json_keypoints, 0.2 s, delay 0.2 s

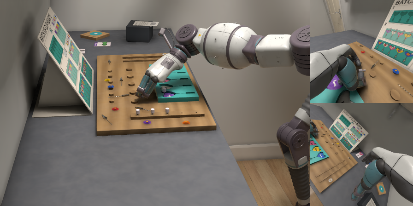R 538 -547 283, 0 0 -100, 100 0 0, 119, tips 21 -14 152, 30 130 154, 6 130 155. L 826 -78 27, 40 -34 -85, -72 -69 -7, 11, tips 24 -36 133, 26 -81 135, 9 -55 92. Camera 1542 1374 696, -43 -81 -40, -88 47 0
{"right": {"points": [537.5, -546.6, 402.9, 468.1, -546.6, 282.8, 607.1, -546.6, 282.9], "thumb": [21.3, -13.5, 151.9], "index": [30.0, 129.6, 153.6], "middle": [5.7, 130.3, 154.5]}, "left": {"points": [777.6, -37.1, 129.4, 814.2, -89.0, 26.4, 837.1, -67.4, 28.5], "thumb": [23.8, -35.9, 133.2], "index": [26.0, -80.8, 135.1], "middle": [8.9, -54.7, 92.4]}}

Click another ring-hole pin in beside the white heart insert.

{"right": {"points": [537.4, -546.5, 403.0, 467.9, -546.6, 283.0, 606.9, -546.5, 283.1]}, "left": {"points": [779.1, -34.9, 119.0, 815.9, -86.9, 16.1, 838.7, -65.3, 18.2], "thumb": [23.9, -35.9, 133.2], "index": [25.8, -80.5, 134.9], "middle": [8.9, -54.8, 92.5]}}
